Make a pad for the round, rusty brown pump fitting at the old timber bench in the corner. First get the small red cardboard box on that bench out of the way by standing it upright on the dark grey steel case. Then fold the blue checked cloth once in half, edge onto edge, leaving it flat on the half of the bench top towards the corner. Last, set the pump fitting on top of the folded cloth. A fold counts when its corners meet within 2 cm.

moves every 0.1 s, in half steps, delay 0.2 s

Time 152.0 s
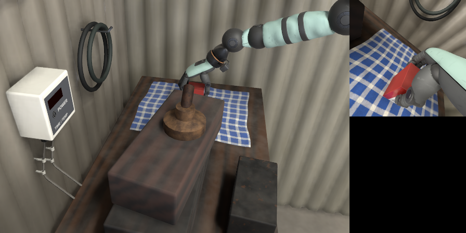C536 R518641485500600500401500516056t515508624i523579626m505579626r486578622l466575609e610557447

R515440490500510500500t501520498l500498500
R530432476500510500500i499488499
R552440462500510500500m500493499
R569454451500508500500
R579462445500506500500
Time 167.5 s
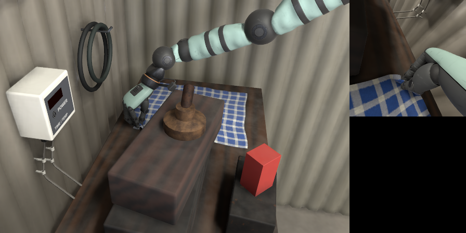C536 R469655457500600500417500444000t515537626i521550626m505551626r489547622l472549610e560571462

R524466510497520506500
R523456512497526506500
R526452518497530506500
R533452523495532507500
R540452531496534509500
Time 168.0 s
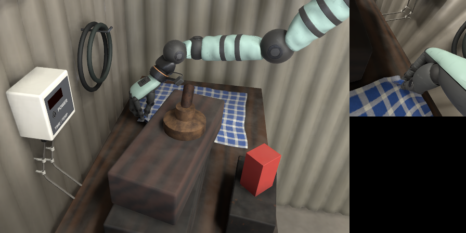C536 R474646460495600498409495459000t515537626i521550626m505552626r489547622l472549610e573584459

R541454537498534508500
R543458545499536507500
R543460554499536507500
R551466554499534507500
R559472552501536506500
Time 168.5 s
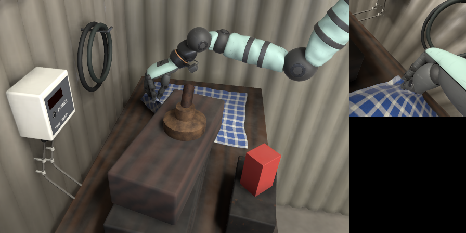C536 R485633470487599499401487492000t515537626i521550626m505552626r489547622l472549610e591595454

R572486540502534503500
R583500527501530502500
R589512517500526500500
R590516510500522500500
R591518507502518499500
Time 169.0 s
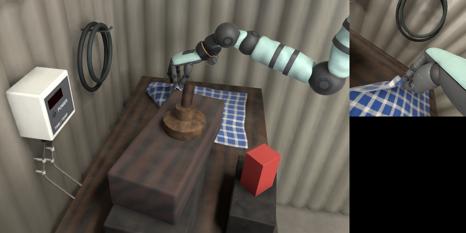C536 R504629481483598504404482523000t514537626i521550625m505552626r489547622l472549610e609602446

R590520505502518499500
R590520501500516500500
R590518498499514498500
R588512494501510497500
R587504488
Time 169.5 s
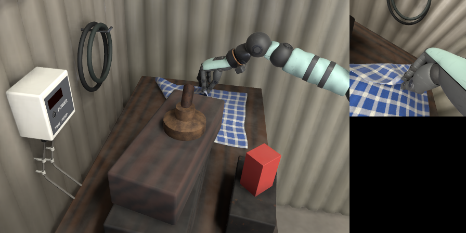C536 R529634482484598507409482539000t514537626i521550625m505552626r489547622l472549610e632604433

R575486474500500500500
R554460457500496500500
R534446442500490500500
R526446435500486500500
R519460430499482498500
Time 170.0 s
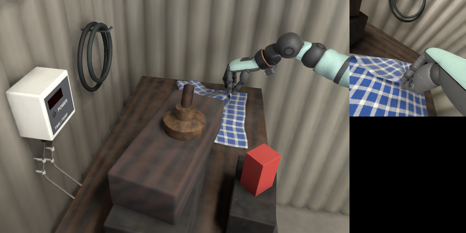C536 R549629474484598507410482539000t514537626i521550625m505552626r489547622l472549610e647600418

R509486422498476497500
R502518421497470495500
R499550428497468495500
R495570441497468495500
R498578451498470492500
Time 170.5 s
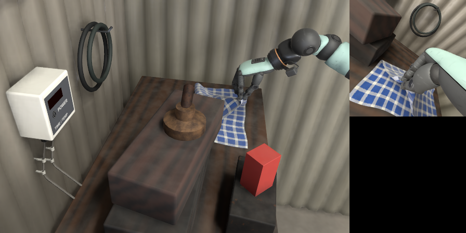C536 R553625454485599504403485519000t514537626i521550625m505552626r489547622l472549610e650598413

R494572464499474494500
R496564472500478496500
R497554479500484496500
R497544483500488496500
R498536488501490497500
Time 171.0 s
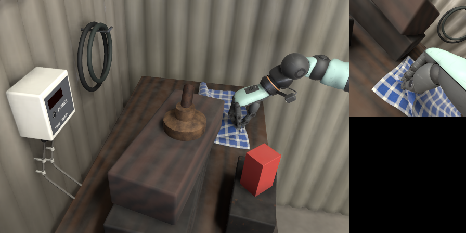C536 R552644443491600500401491494000t514537626i521550625m505552626r489547622l472549610e655597416

R498528492501492497500
R499520494499494498500
hold
hold
hold
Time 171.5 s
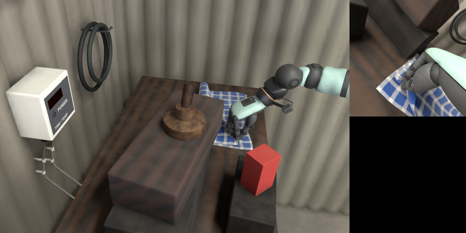C536 R551652440493600499401493487000t514537626i521550625m505552626r489547622l472549610e654598419

hold
Rt501509497i500499500m500501499r499506501l499505501
Rt501494499i501514502m500513500r499514501l496519502
Rt501482499i502522501m500521499r498524501l495526500
Rt501478499i502524499m500516499r498524500l496518499
Rt500485499m500512499r499514499
Rm500506500r499506499l499505499
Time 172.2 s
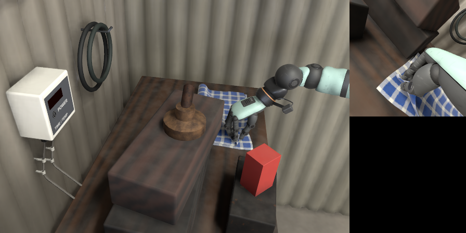C536 R551652440493600499401493487016t515532625i522561628m505564626r488561623l468566611e654598419

Rt500499500r500502499l499503499
hold
hold
hold
hold
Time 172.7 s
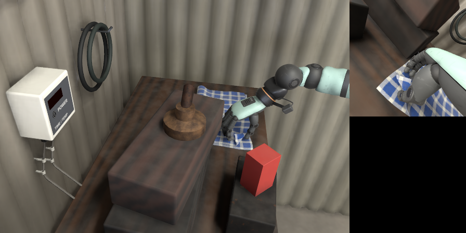C536 R551652440493600499401493487044t515517624i523577625m505576625r487577622l466577609e654598419

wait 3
R501502506501500497500
R503504514502500492500
R504502516501500490500
R503502514501500493500
R503502510502500495500
hold
hold
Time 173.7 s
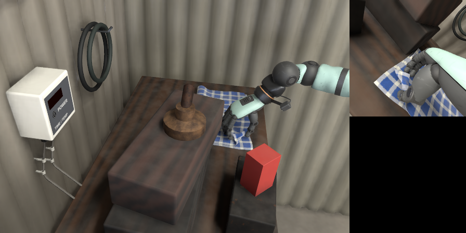C536 R552653444499600500401499487044t515517624i523577625m505576625r487577622l466577609e650599419

hold
R513502502
R527504503
R532506500
R530504497
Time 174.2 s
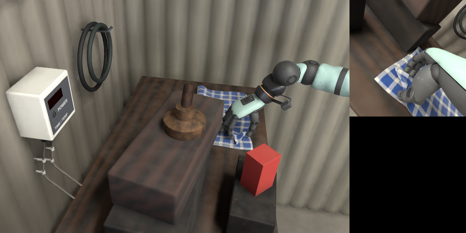C536 R555653444500600500401500487044t515517624i523577625m505576625r487577622l466577609e650599419

R527502492
R524502486
R521502484
R519500480
R518500479
